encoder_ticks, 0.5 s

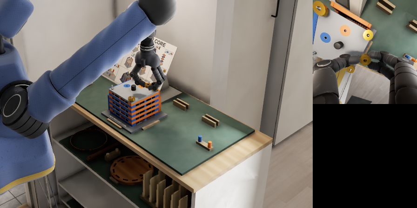R joints 132 17 -120 115 -59 29 -123, 650 10 196, 1 -1 -100, 62 -79 1, 19, tips 0 -23 158, 15 18 160, -15 18 160. Torso joints 610. Camera -184 -1652 1247, 40 75 -52, 89 -46 0
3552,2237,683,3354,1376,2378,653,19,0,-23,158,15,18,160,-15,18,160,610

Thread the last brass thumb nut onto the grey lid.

3592,2140,728,3417,1466,2386,330,4,0,-16,155,15,12,157,-15,13,157,609
